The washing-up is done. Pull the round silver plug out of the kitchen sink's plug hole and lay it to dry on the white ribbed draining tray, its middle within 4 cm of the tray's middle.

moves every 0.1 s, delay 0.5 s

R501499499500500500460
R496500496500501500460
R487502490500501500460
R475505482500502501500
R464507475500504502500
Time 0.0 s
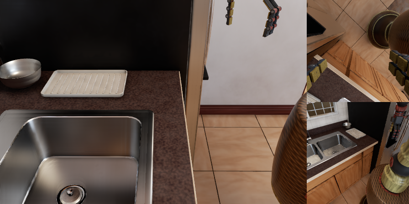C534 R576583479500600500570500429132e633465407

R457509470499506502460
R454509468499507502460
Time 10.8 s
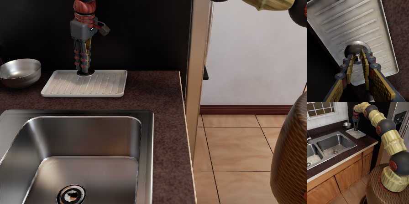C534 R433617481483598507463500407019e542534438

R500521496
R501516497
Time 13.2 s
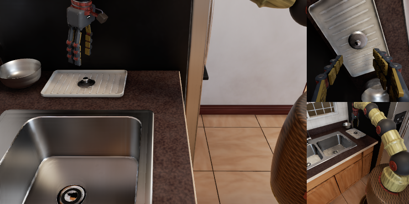C534 R432602480482598507463500407070e543530437

hold
hold
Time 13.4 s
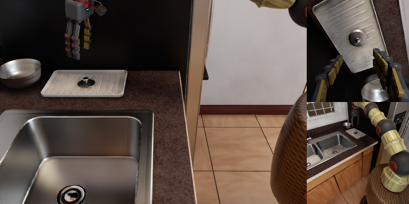C534 R432599480483598507463500407070e543530437

hold
R504498499
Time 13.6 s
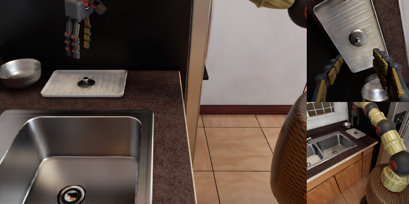C534 R432599480483598507463500407070e543530437

hold
hold
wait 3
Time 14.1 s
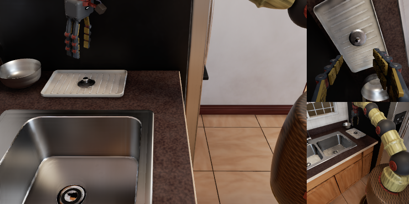C534 R432599480483598507463500407070e543530437

hold
hold
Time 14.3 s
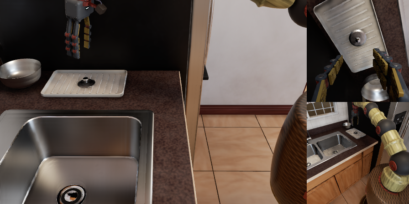C534 R432598480483598507463500407070e543530437

hold
hold
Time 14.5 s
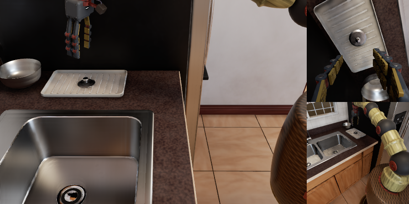C534 R432598480483598507463500407070e543530437

hold
hold
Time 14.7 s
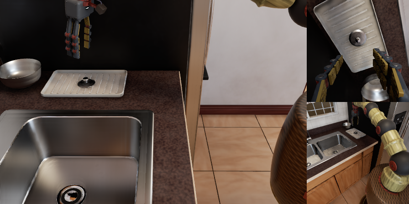C534 R432599480483598507463500407070e543530437

hold
hold
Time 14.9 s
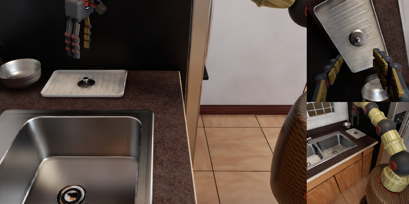C534 R432598480483598507463500407070e543530437

hold
hold
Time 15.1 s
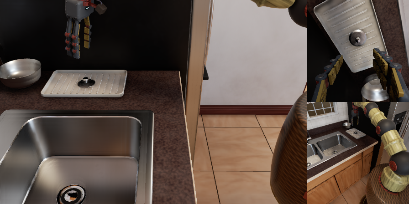C534 R432598480483598507463500407070e543530437

done
